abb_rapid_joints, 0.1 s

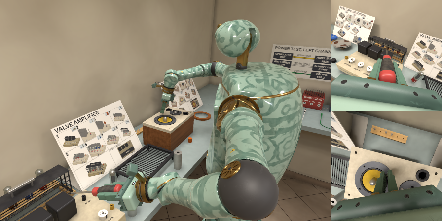R joints 79 73 -81 114 -130 87 6, 455 -353 178, 23 6 -97, 19 -98 -1, 8. L joints 37 100 -75 139 -24 -54 -44, 418 394 230, 95 -1 -30, -1 -100 1, 29. Torso joints 359. Base. Camera 99 880 735, 24 -89 -40, -96 -26 0
T_ROB_R: MoveAbsJ [78.7,73.1,-80.9,114.4,-129.5,86.9,6.4], vmax, fine, tool0;
T_ROB_R: g_MoveTo 8.0;
T_ROB_L: MoveAbsJ [37.2,100.2,-75.0,138.7,-24.1,-54.1,-43.8], vmax, fine, tool0;
T_ROB_L: g_MoveTo 28.7;
Set_torso [358.5];
Set_base [0.0,0.0,0.0];

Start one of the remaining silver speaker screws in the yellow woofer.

T_ROB_R: MoveAbsJ [76.9,75.2,-80.3,116.3,-130.0,82.2,8.6], vmax, fine, tool0;
T_ROB_R: g_MoveTo 6.0;
T_ROB_L: MoveAbsJ [37.2,100.3,-75.1,138.8,-24.3,-54.2,-43.7], vmax, fine, tool0;
T_ROB_L: g_MoveTo 0.5;
